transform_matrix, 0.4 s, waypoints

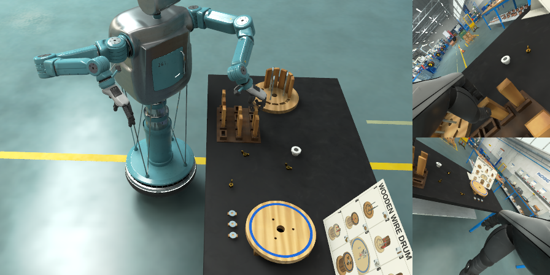R 358 -419 1103, 0 0 -100, 100 0 0, 96, tips 15 -12 123, 21 106 124, 4 106 125. L 608 140 979, 0 0 -100, -70 -71 0, 5, tips 15 -32 125, 16 -59 126, 6 -44 75. Base. Camera 1451 -1032 2157, -51 51 -69, 69 72 2
right matrix: 0.000 1.000 0.000 0.358 1.000 0.000 0.000 -0.419 0.000 0.000 -1.000 1.103; gripper: 0.096; thumb: 0.015 -0.012 0.123; index: 0.021 0.106 0.124; middle: 0.004 0.106 0.125
left matrix: 0.711 -0.703 -0.001 0.608 -0.703 -0.711 0.002 0.140 -0.002 -0.001 -1.000 0.979; gripper: 0.005; thumb: 0.015 -0.032 0.125; index: 0.016 -0.059 0.126; middle: 0.006 -0.044 0.075
base: 0.000 0.000 0.000

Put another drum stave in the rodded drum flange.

left matrix: 0.711 -0.703 -0.001 0.608 -0.703 -0.711 0.002 0.140 -0.002 -0.001 -1.000 0.989; gripper: 0.000; thumb: 0.016 -0.045 0.120; index: 0.018 -0.045 0.120; middle: 0.006 -0.044 0.070
